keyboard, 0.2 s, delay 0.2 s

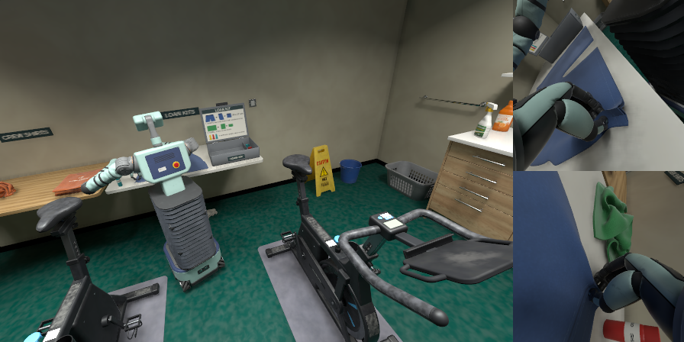R -1084 809 1992, -3 91 42, -100 -4 3, 3, tips 13 36 100, 18 50 103, 4 52 103. L -1075 811 1571, 2 100 1, -87 2 -49, 1, tips 14 -37 99, 17 -50 103, 3 -51 102. Base. Camera 822, -4 46 89, 100 8 0

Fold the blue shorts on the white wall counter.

R> d1 x3 thumb 0 2 -1 index 0 -3 0 middle 0 -3 -1 L> d1 f1 x1 thumb 1 -3 -1 index 0 4 0 middle 1 3 -1
